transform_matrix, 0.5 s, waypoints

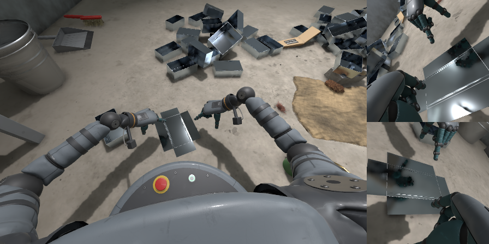R 425 -192 74, -1 -1 -100, 39 92 -1, 59, tips 40 3 126, 17 111 122, 6 43 86, -10 38 71, -22 39 61. L 437 73 77, 16 -8 -98, -37 92 -13, 70, tips 15 12 123, 15 -104 124, 6 -43 74, -10 -40 66, -22 -39 60. Head -10 60. Camera 118 -12 643, 49 -9 -87, -17 -98 0
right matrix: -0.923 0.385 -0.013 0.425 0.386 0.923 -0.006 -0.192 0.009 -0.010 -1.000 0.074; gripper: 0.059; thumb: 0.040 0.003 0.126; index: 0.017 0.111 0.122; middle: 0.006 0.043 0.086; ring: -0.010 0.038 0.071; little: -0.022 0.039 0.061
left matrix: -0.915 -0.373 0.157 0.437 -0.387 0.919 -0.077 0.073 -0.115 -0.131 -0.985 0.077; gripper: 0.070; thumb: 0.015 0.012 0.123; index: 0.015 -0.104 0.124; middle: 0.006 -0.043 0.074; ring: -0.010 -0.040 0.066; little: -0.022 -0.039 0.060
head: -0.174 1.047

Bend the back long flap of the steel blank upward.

right matrix: -0.923 0.386 -0.013 0.425 0.386 0.923 -0.005 -0.192 0.010 -0.010 -1.000 0.074; gripper: 0.026; thumb: 0.059 0.101 0.076; index: 0.026 0.142 0.100; middle: 0.004 0.145 0.110; ring: -0.017 0.136 0.106; little: -0.039 0.118 0.090
left matrix: -0.915 -0.372 0.157 0.437 -0.387 0.919 -0.077 0.073 -0.115 -0.131 -0.985 0.077; index: 0.015 -0.106 0.124; ring: -0.010 -0.040 0.067; little: -0.021 -0.038 0.060
